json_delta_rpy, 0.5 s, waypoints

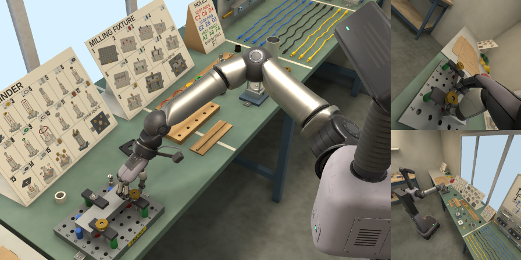R 560 -137 932, 0 0 -100, 71 71 0, 21, tips 13 24 104, 20 57 105, 6 58 104, -8 34 51. Base. Camera 335 636 1819, 6 -76 -65, -100 -8 -1

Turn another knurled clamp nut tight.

{"arm": {"position": {"x": 0.6, "y": 1.9, "z": 0.5}, "rotation": {"roll": 0.1, "pitch": 0.2, "yaw": -16.2}, "grip": 0.08, "thumb": {"thumb_x": 1.7, "thumb_y": 18.6, "thumb_z": -5.9}, "index": {"index_x": -2.2, "index_y": -10.4, "index_z": -2.7}, "middle": {"middle_x": -0.6, "middle_y": -10.1, "middle_z": -2.7}, "ring": {"ring_x": 0.0, "ring_y": 1.0, "ring_z": -2.5}}}
